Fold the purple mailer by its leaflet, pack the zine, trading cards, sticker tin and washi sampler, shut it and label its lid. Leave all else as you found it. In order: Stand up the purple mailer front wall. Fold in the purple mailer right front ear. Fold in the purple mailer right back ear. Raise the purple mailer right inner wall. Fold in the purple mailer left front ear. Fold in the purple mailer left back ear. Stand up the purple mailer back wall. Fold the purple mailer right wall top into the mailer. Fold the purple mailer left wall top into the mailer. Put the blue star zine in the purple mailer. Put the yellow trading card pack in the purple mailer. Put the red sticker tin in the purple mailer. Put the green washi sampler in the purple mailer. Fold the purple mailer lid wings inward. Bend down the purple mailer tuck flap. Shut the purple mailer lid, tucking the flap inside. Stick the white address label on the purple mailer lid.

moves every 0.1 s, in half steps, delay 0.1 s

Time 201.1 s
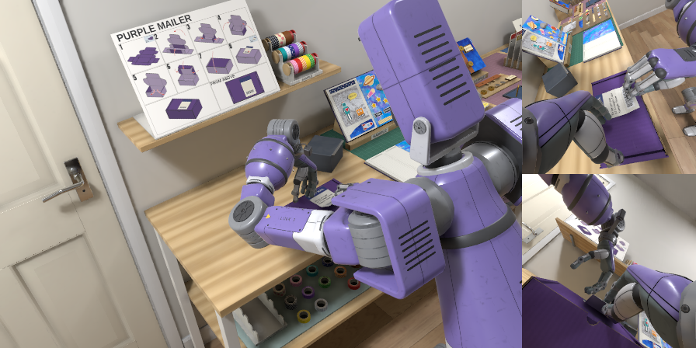C534 R529709511451555568468416544000t515543624i521553626m504554624r488550621e632708495 L508703516482592466441462429060t515491625i521416625m504416625r488415622e475668448

L533524524
L506530504
L499532498
L499524498m500499500
Rt501516494i498492497m500496498 Lm500497501
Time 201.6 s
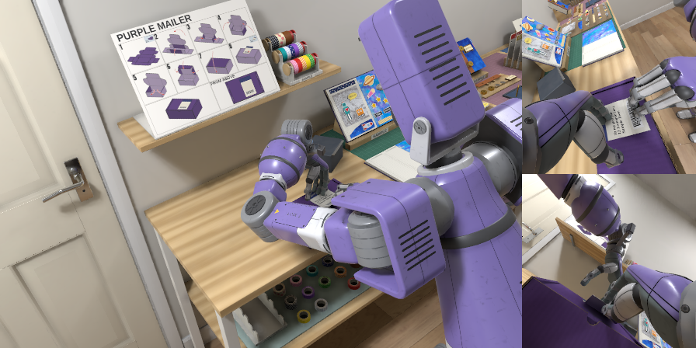C534 R529709511451555568468416544000t515542623i522553625m504553624r488549621e632708495 L514708521482593468441464428057t515491625i521419625m504419625r488417621e481670454

Li500496501m500495501
Li500495501m500494501r500497500
Rt501515494r501497499 Li500494500m500493501r500496500
R500496504t501507497i500496498m500498499r500499499 Li500493500m500492501
R497488508t500499500i501500500m501500500r500500499 Lr500496500
